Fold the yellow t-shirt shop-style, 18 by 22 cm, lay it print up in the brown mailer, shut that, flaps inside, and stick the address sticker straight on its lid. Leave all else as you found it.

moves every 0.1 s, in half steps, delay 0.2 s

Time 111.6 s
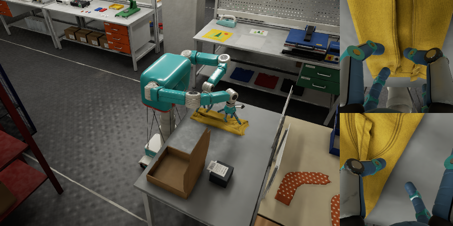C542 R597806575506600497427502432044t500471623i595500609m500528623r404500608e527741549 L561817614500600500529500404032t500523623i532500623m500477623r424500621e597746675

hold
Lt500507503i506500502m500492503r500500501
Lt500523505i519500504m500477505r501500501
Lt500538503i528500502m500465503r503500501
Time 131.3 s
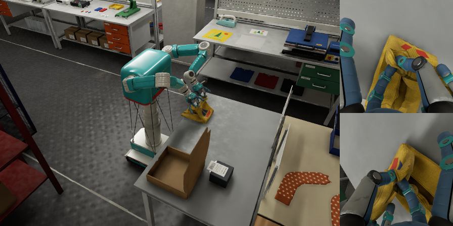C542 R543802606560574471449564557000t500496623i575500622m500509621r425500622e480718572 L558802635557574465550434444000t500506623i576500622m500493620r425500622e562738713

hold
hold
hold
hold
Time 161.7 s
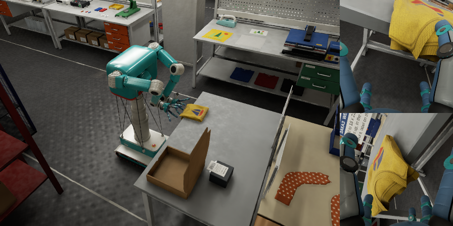C542 R503829622588517456497595531126t500427623i595500610m500573623r431500623e466758609 L521844651585518450490412453126t500573623i596500609m500427623r430500623e504769687

hold
L498498501
hold
hold
hold
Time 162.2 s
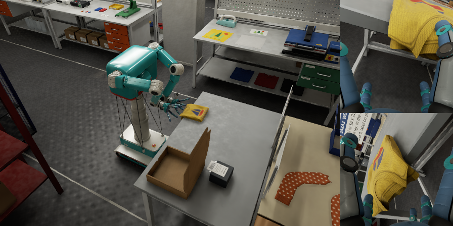C542 R504829622588517456497595530126t500427623i595500610m500573623r431500623e466758609 L521844651585518450490413452126t500573623i596500609m500427623r430500623e504769687

Lt500509495
Lt500520487
Lt500519487
hold
Lt500505496
hold
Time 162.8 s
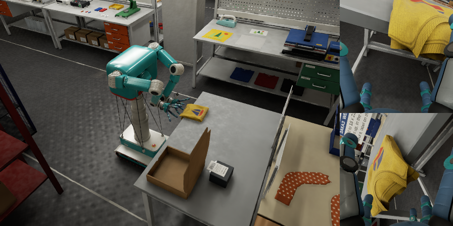C542 R504829622588517456497595530126t500427623i595500610m500573623r431500623e466758609 L521844651585518450490413452126t500591612i596500609m500427623r430500623e504769687

hold
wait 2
L506496494503500496500
L517496489506500494500
L527496483507502496500
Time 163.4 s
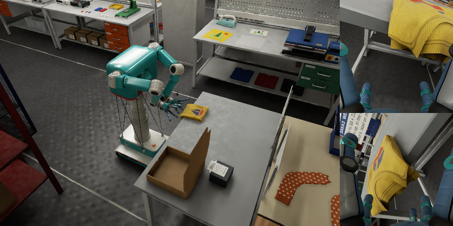C542 R504829622588517456497595530126t500427623i595500610m500573623r431500623e466758609 L521844651585518450490413452126t500594609i596500609m500427623r430500623e504769687

L535496481
L539496479502500499500
L539498476502500499500
L536496478
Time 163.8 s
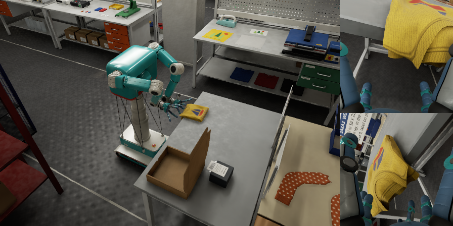C542 R504829622588517456497595530126t500427623i595500610m500573623r431500623e466758609 L528844647585517450487415449126t500594609i596500609m500427623r430500623e505767687

L530492484
L519486489
L511484494
L504488498
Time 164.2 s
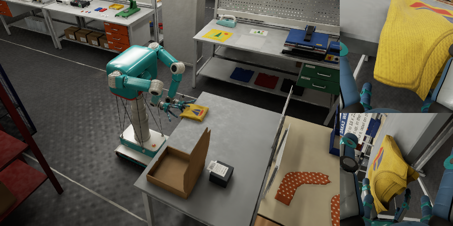C542 R504829622588517456497595530126t500427623i595500610m500573623r431500623e466758609 L535843642585517450487415448126t500594609i596500609m500427623r430500623e507766688

hold
hold
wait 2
L498490501
L498482501
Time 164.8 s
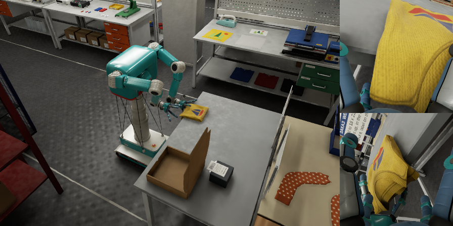C542 R504829622588517456497595530126t500427623i595500610m500573623r431500623e466758609 L536841642585517450487415448126t500594609i596500609m500427623r430500623e507764688

L498478501
L496480502
L491484505498500501500
R499498503 L488486507496500502500
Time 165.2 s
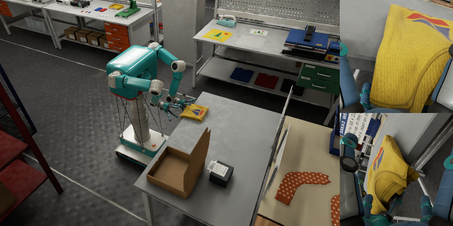C542 R504829622588517456497595530126t500427623i595500610m500573623r431500623e466758609 L536838642585517450487415448126t500594609i596500609m500427623r430500623e508761688

R502498504 L485488506495498503500
R504498503 L485488506493498504500
R507500501 L485488506489498506500
R512500500 L489488506488498507500
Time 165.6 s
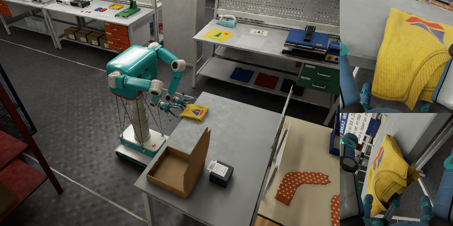C542 R504830622588517456497595530126t500427623i595500610m500573623r431500623e466759609 L533836643585518450490413451126t500594609i596500609m500427623r430500623e508760688

R516502500 L491488505488498507500
R520502498502498499500 L492486502488498507500
R520502496 L494486501488498507500
R524500494e501494502 L494488501489496506500
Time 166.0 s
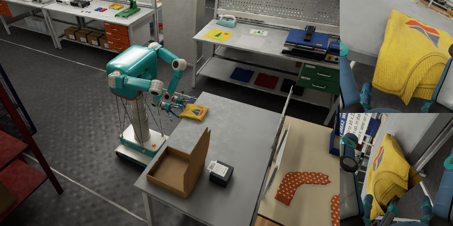C542 R508831622588517456497595531126t500427623i595500610m500573623r431500623e466759609 L531834644585518450495409459126t500594609i596500609m500427623r430500623e510759690

R527498494e502494508 L494488501489496506500
R525498495 L494488501488498507500
R520498496 L495490503491500505500
R517498493 L496492502495500503500
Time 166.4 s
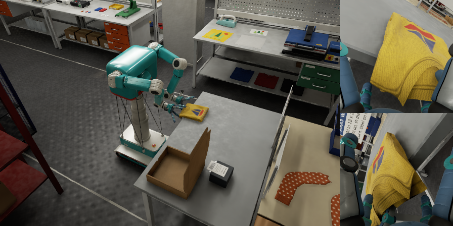C542 R513831621588517457497595531126t500427623i595500610m500573623r431500623e466758610 L530832644585518450500405467126t500594609i596500609m500427623r430500623e511758691

R511498494 L498494501
R505498497
R502498499
hold
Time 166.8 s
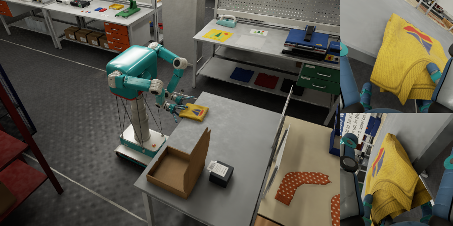C542 R516831620588517456497595531126t500427623i595500610m500573623r431500623e466758609 L530831644585518450502405470126t500594609i596500609m500427623r430500623e511757691

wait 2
Rt500498499i496500504m500497500
Rt500499498i486500510m500482505
Rt500512504i488500509m500479506
Rt500534508i487500508m500479504
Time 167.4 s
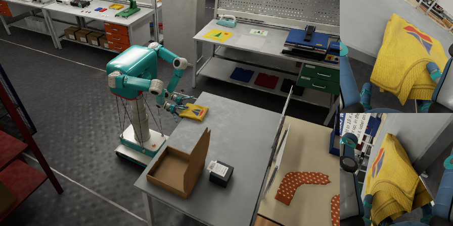C542 R516831620588517457497595531126t500426623i591500613m500568624r431500623e466758609 L530831644585518450502405470126t500594609i596500609m500427623r430500623e511757691

Rt500534507i490500505m500478502
Rt500534502i493500503m500478500
Rt500534496i493500503m500479499
Rt500534492i493500502m500479497
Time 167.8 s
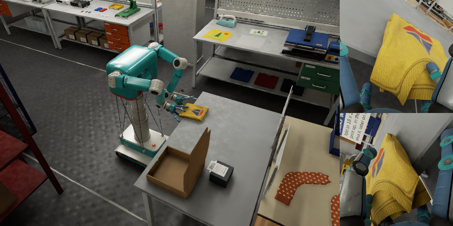C542 R516831620588517457497595531066t500462630i577500621m500542629r431500623e466758609 L530831644585518450502405470126t500594609i596500609m500427623r430500623e511757691

Rt500530488i493500502m500480495
Rt500519490i494500501m500480494
Rt500510493i494500501m500481492
Ri494500501m500483493
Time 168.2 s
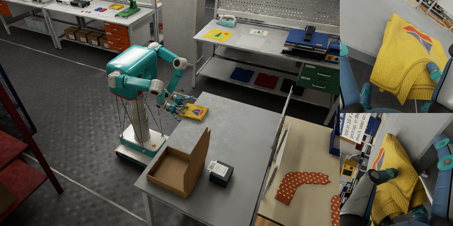C542 R516831620588517457497595531006t500499620i569500624m500519625r431500623e466758609 L530831644585518450502405470126t500594609i596500609m500427623r430500623e511757691

R498496501i493500500m500483492
Ri494500500
Ri494500500m500483492
Ri493500499
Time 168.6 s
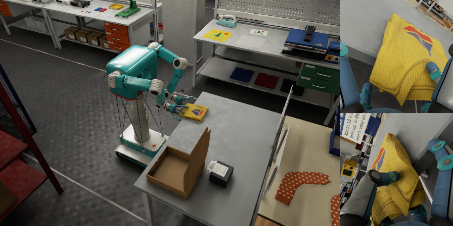C542 R516831620588517457497595531004t500498620i561500624m500515624r431500623e466758609 L530831644585518450502405470126t500594609i596500609m500427623r430500623e511757691

Ri493500499 Lt500495504i497500503m500504500
Ri494500499m500483491 Lt500484512i488500509m500517505
Lt500484511m500521505
Lt500479511i487500509m500521504
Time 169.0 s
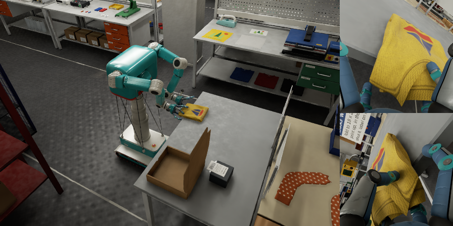C542 R516831620588517457497595531004t500498620i553500624m500515624r431500623e466758609 L530831644585518450502405470126t500589614i592500612m500432624r430500623e511757691

Lt500467512i489500506m500521502
Rm500483491 Lt500467509i491500504m500521500
Lt500466505m500521498
Lt500465499i493500502m500521497
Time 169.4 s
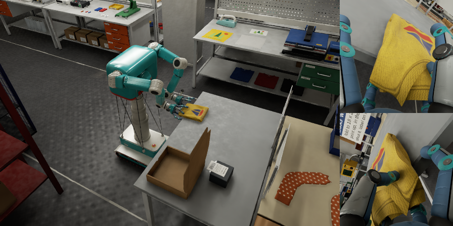C542 R516831620588517457497595531004t500498620i552500623m500515624r431500623e466758609 L530831644585518450502405470084t500555629i578500621m500457628r430500623e511757691

Lt500465494i492500502m500520495
Lt500466489i492500502m500519494
Lt500474488i492500501m500517494
Li492500501m500515495
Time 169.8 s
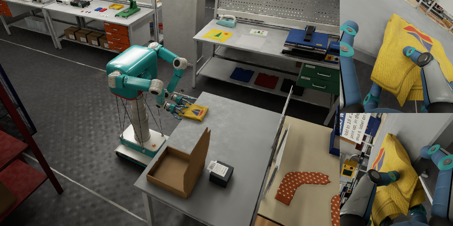C542 R516831620588517457497595531004t500498620i552500623m500515624r431500623e466758609 L530831644585518450502405470017t500512625i569500623m500481624r430500623e511757691

Li492500501m500514495
Li492500500m500514494
Li493500500m500515494
Li494500499m500515493
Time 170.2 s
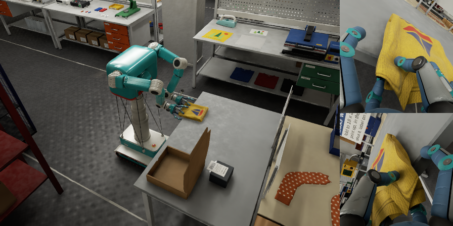C542 R516831620588517457497595531004t500498620i552500623m500515624r431500623e466758609 L530831644585518450502405470005t500505622i560500624m500487623r430500623e511757691

R498494501 L498494501i494500499
R500484500501500502500 L500484500m500516492
R502474499 L502474499501498502500
R503464501502500504500 L502464499502498504500m500515492e504462503
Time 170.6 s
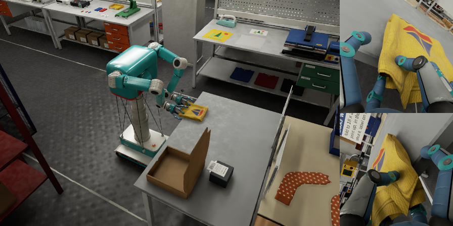C542 R516830620588518457496595532004t500498620i552500623m500515624r431500623e466756608 L530830644585518450502405470005t500506622i552500623m500488623r430500623e512756691

R504456498503500505500e496460480 L504456498503500505500e502450504
R506448494505500509500e489452463 L505450497505500509500
R508446493506500511500 L509446495507500512500
R511444494507500512500e481448462 L511444494507500512500
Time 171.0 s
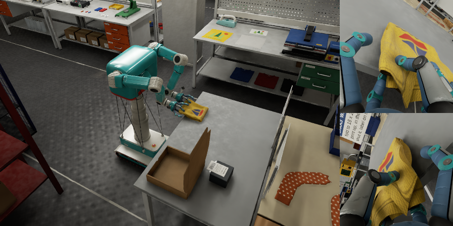C542 R518822619587523457492594534004t500498620i552500623m500515624r431500623e465748604 L531822644584523451506406467004t500506623i552500623m500488623r430500623e513746693

R511444496508500514500e477456453 L511444496507500512500
R511444494508500514500 L511446494508500514500
R511444494508500514500 L510444492508500514500
R511446496509500516500 L511446496509500516500
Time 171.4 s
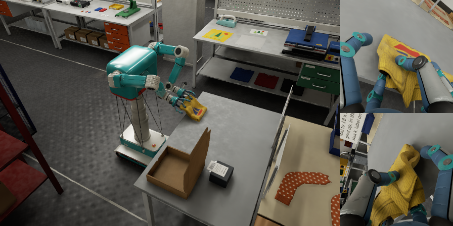C542 R520810618584534458483591539004t500498620i552500623m500515624r431500623e460737595 L533810642581533452515409462004t500506622i552500623m500488623r430500623e515732699

R511444494510500518500 L511444496510500518500e498436538
R510442492510500518500e469440485 L512444493509500520500e493436538
R511444494510500518500e470440491 L511444494509500520500
R510444497510500518500 L509442495510500518500
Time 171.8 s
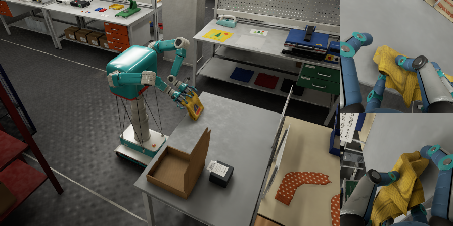C542 R522799616579547461472585545004t500498620i552500623m500515624r431500623e454724591 L536799641576547455527414456004t500506622i552500623m500488623r430500623e515718707

R505444497510500518500 L505444497510500518500
R501444497510500518500 L502446499509500516500
R499444498509500516500 L498444501509500516500
R496444502508500514500e470460500 L496444502509500516500e480458527
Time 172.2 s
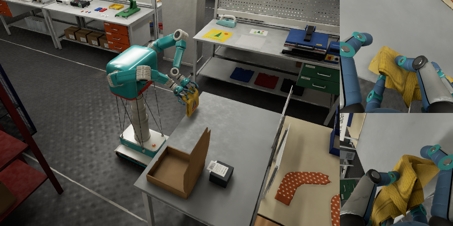C542 R524788616572560465461577551004t500498620i552500623m500515624r431500623e447714589 L537788640569560459538422450004t500506622i552500623m500488623r430500623e513707715

R493442504508500514500e471460502 L495442503508500514500
R491442505509500516500e473466501 L493442504508498514500
R491444505509500516500e474472498 L491444505509498516500
R491446505508500514500 L489446506508500514500
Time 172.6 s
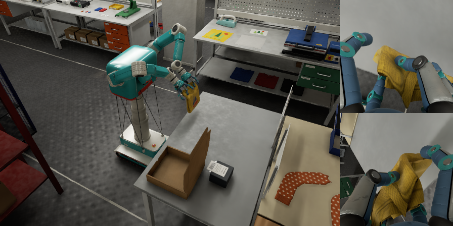C542 R523777616565569469453569555004t500498620i552500623m500515624r431500623e441706589 L536776641562569463546430446004t500506622i552500623m500488623r430500623e509699721

R488446507508500514500 L488448507508500514500
R486450508507500512500 L486452508507500512500
R486456508506500511500 L486456508506500511500
R488466507505500509500 L488464507505500509500
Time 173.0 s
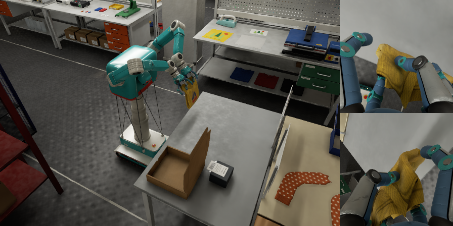C542 R521766618558577473446560559004t500498619i552500623m500515624r431500623e436701588 L534766642554577467553438442004t500506622i552500623m500488623r430500623e507695726

R489472504504500507500 L489472506504500507500
hold
L496494502
R498498501
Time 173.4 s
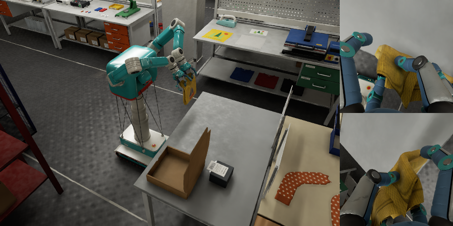C542 R518761619554581476443556560004t500498619i552500623m500515624r431500623e434700588 L532760643550581469556442441004t500506622i552500623m500488623r430500623e507694728

hold
hold
E500499
E500486
